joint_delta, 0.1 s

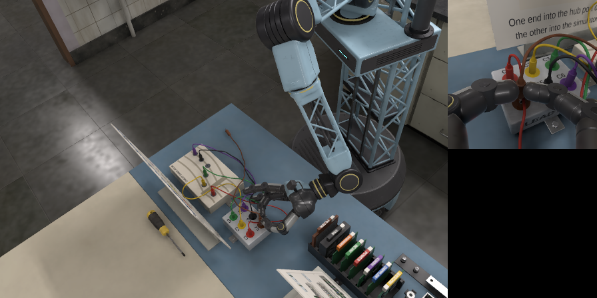R joints -34 69 31 104 54 -86 66, 636 500 76, 93 -8 -35, -10 -99 -4, 4, tips 0 -16 159, 30 94 176, 0 11 161, -30 94 177. Torso joints 577. Base. Camera 817 1086 1157, -12 -63 -77, -93 34 -13

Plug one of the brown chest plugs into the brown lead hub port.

R499501500498501500499496t500508495i500500500m500488493r500499500 B500500500
